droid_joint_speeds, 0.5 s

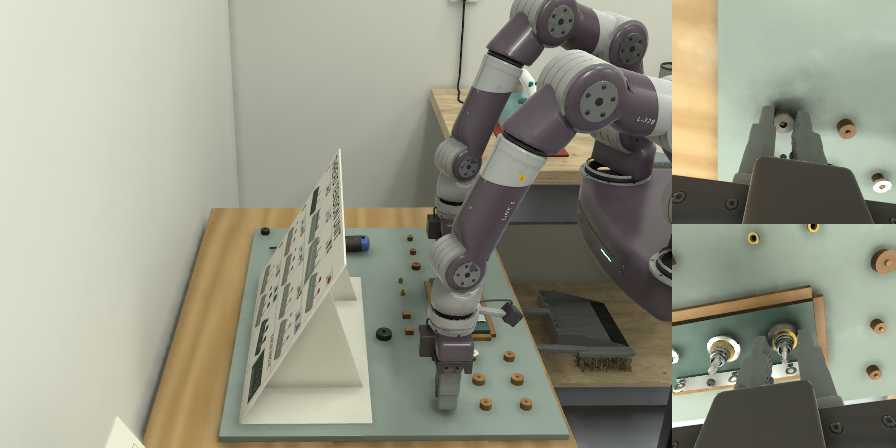R joints -23 20 37 98 0 25 22, 386 -51 53, 0 0 -100, 2 -100 0, 26. L joints 13 28 33 93 0 25 -13, 433 276 34, 1 0 -100, 0 -100 0, 18. Torso joints 699. Base. Camera 604 1219 781, -1 -90 -44, -100 1 0

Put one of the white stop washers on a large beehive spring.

[0.13, -0.14, -0.10, 0.03, -0.01, 0.15, -0.12, 0.64, -0.22, -0.15, 0.02, 0.13, -0.01, 0.00, 0.22, 0.87, 0.000, 0.000, 0.000, 0.000]
